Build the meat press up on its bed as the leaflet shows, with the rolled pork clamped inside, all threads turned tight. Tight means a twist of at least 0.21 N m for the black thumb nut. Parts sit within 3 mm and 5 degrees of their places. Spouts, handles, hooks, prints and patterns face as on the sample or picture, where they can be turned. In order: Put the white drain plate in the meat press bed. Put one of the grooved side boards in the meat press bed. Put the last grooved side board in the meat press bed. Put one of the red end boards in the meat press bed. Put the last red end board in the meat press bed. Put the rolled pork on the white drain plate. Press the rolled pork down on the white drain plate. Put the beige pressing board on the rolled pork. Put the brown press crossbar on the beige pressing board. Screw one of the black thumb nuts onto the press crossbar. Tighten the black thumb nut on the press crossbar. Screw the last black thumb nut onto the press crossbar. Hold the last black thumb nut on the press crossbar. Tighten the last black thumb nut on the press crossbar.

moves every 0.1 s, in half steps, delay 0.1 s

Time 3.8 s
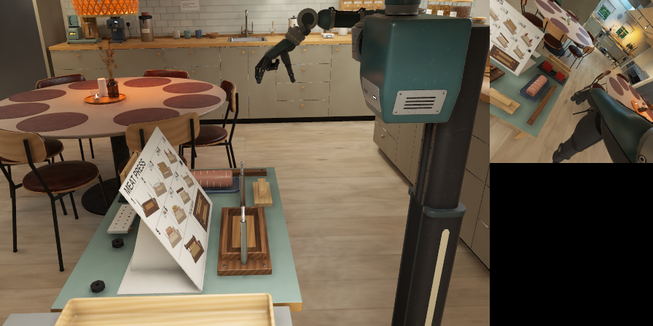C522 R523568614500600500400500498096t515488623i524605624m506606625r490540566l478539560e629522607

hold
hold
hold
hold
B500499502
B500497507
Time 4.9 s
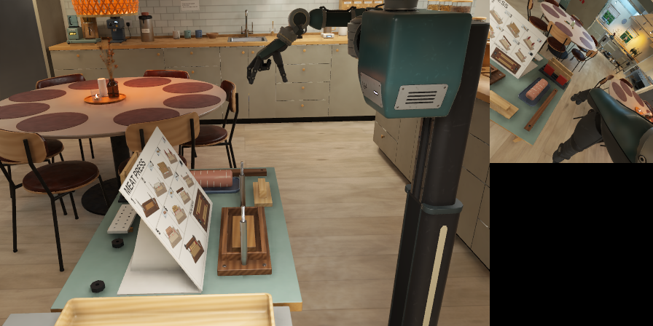C522 R514567612500600500400500490096t515488623i524605624m506606625r490540566l478539560e620521613

B503478557
R498498497 B503476563
B504474569
B504472573
B505471577
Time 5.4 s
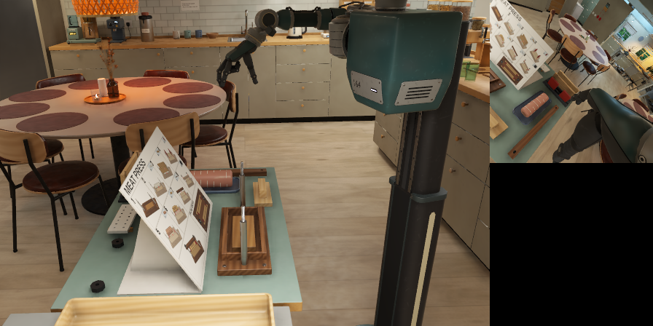C522 R488567603500600500405500469096t515488623i524605624m506606625r490540566l478539560e592521627

B505470580
B505469582
B505469583
B505469582
B505470581
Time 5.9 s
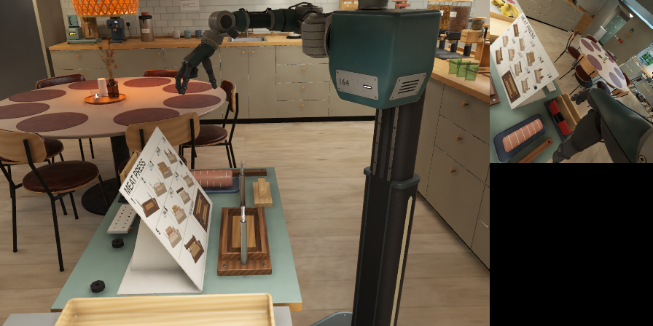C522 R457567582500600500419500442096t515488623i524605624m506606625r490540566l478539560e549521635

B505470578
B505472575
B504473571
B504475567
B503477560
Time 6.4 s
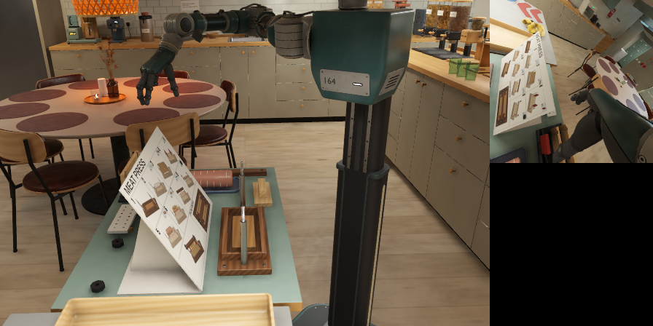C522 R434567553500600500439500421096t515488623i524605624m506606625r490540566l478539560e507521630

B503480553
B502483546
B502486538
B501489530
B501492521
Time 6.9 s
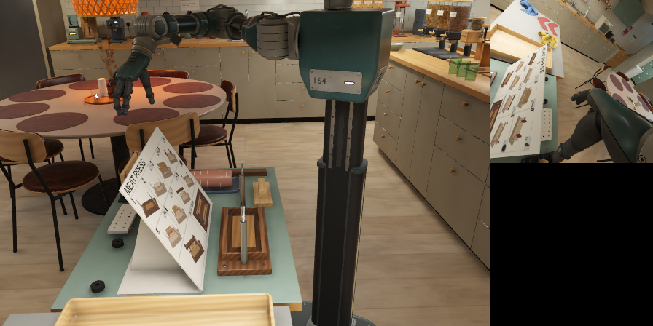C522 R424567531500600500455500411096t515488623i524605624m506606625r490540566l478539560e480520621

B500495512
hold
hold
hold
hold
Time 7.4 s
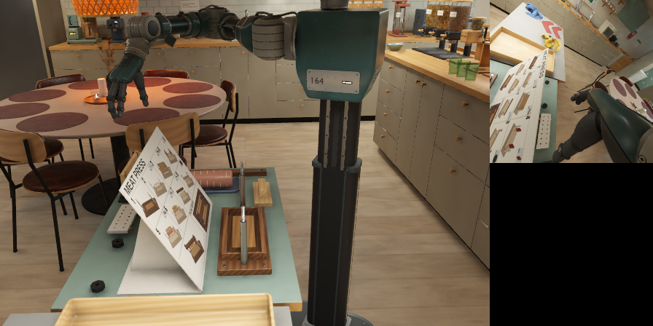C522 R422567526500600500459500409096t515488623i524605624m506606625r490540566l478539560e475520618

hold
R501500497500498500500t500502501i500499501m500498500
R501500497500494500500t500504501i500497501
R498500497500482500500t500508502i500495502m500496501r500501498l501500498
R494500494500468500500t500499500i500501500m500499500r500501500l501500500
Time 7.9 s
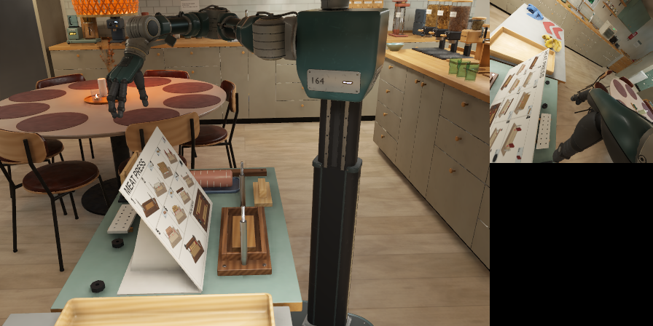C522 R422567526500600500460500408096t515490624i524604625m506605625r490540566l478539560e475521618

R490504492500454500500t500498500i500503499
R488510491500442500500r500500501l500500501
R486520492500436500500
R485530491500434500500
R486538490498432501500
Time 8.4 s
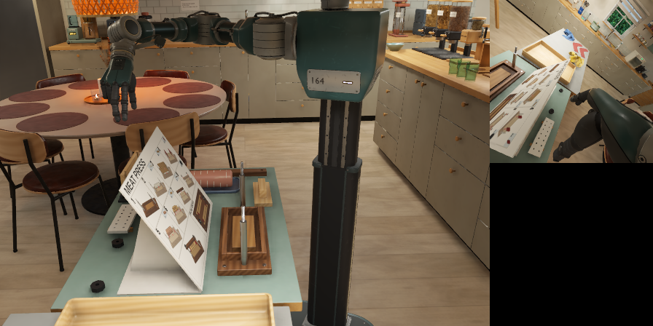C522 R419570525500600500504500400096t515490624i523603625m506604625r490540566l479539560e466525612

R486542490498432501500
R486542492500434500500
R486544492501434502500
R486544492501432502500
R486544492500432500500
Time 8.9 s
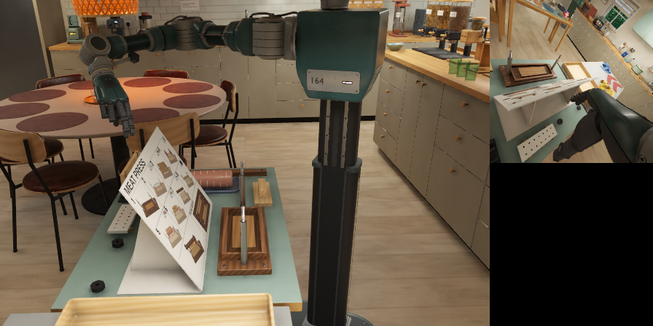C522 R414581522501600499562499421096t515490624i523603625m506604625r490540566l479539560e452527599

R486544492500434500500
R489544493500434500500
R489548493500436500500
R489556493500442500500
R491572496501456502500
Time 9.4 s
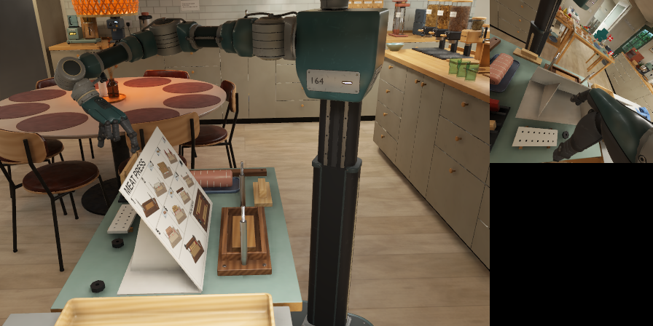C522 R410594520502600499596498472096t515490624i523603625m506604625r490540566l479539560e440527579

R494590499499468503500
R498606501498480501500
R501614502500488500500e483530431
R501612502501492502500e489532429
R499602498499494503500
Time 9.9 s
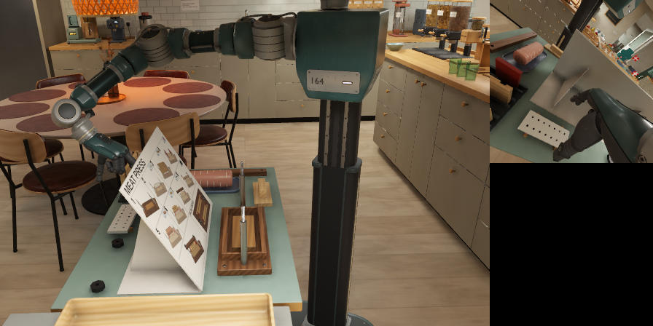C522 R408620520503600500600497499096t515490624i523603625m506604625r490540566l479539560e435532562

R501584502499496503500
R503560501
R504530502
R504510502
R503500501500498500500
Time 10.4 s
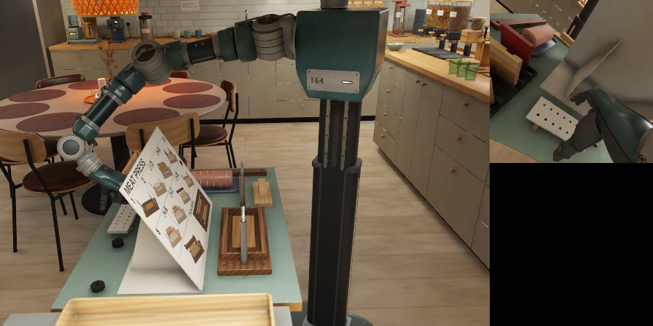C522 R408640519502600500600498502096t515490624i523603625m506604625r490540566l479539560e434541551

hold
hold
hold
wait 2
R506496501
R508496502
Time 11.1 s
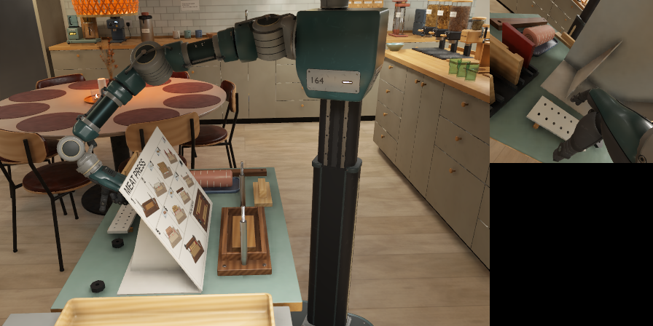C522 R408641519502600500600498503096t515490624i523603625m506604625r490540566l479539560e434542550

R507496503
hold
hold
R504508500t500504501i500499500m500498500
R507518500t500509501i500494500m500493500
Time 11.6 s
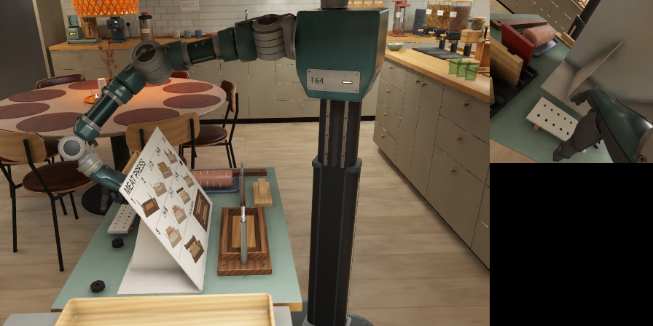C522 R408640520502600500600498503096t515490624i523603625m506604625r490540566l479539560e434541551

R506526501t500514501i500490500m500488500
R503528501498502501500m500488500
R503524501t499509499i500492499m500488500
R504514502500500500500t499509500i500490500m500488500e506526491
Rt500511500i500489500m500488500
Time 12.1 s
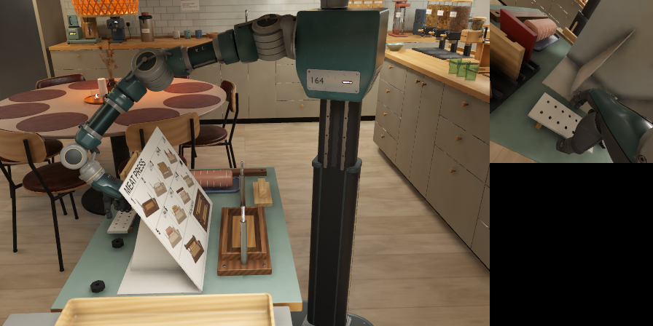C522 R408647519502600500600498502071t515505625i523591626m506590625r490540566l479539560e435546547

R504500502t500511500i500488500m500488500
Rt500510500i500489500m500488500
Rt500498500i500495500m500499500
Rt500504500i500500499m500498499r500500499l500500499
Rt501512498i500499499m500497498r500500497l500500497
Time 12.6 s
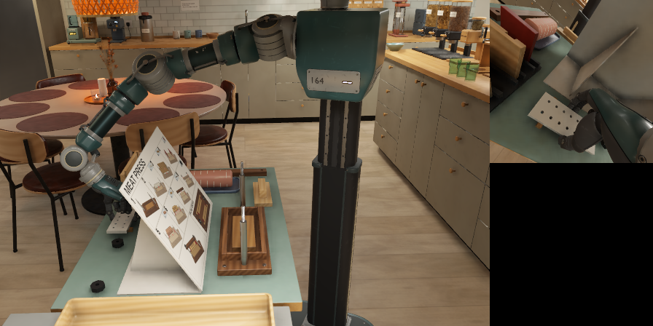C522 R409648519502600500600498502052t515511625i524578626m506578626r490540566l479539560e436548547

Rt501517498i500497499m500495498l501500497
Rt501515498i500495500m500494498r500500497
Rt500515498i499491499m500490498r500500497l501501497
hold
Rr500500497
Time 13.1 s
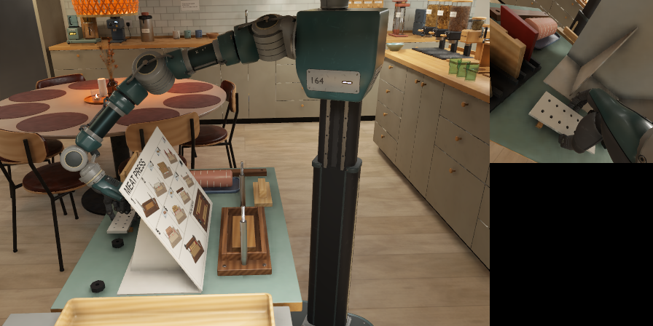C522 R409648519502600500600498502051t515513624i524580625m506579625r490540562l479540555e436548547

Rt501515498r500500497l500500498
hold
R504496502r500501497l500500498
R504492502
R503480501
R504466500i500493500r499501499l500501499
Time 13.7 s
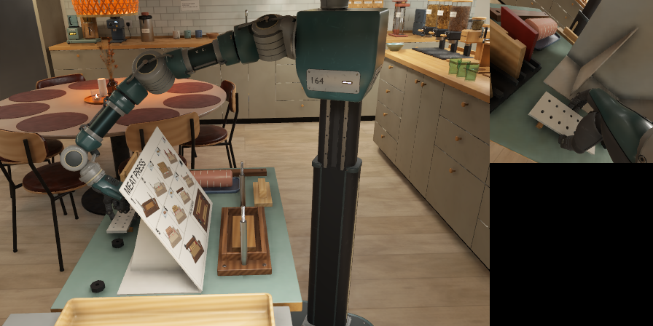C522 R408648520502600500600498502051t515513624i523579625m506579625r490541557l479540552e435547548

R506446501
R504428502
R506414501r500501499l500501499
R507406500
R509396499
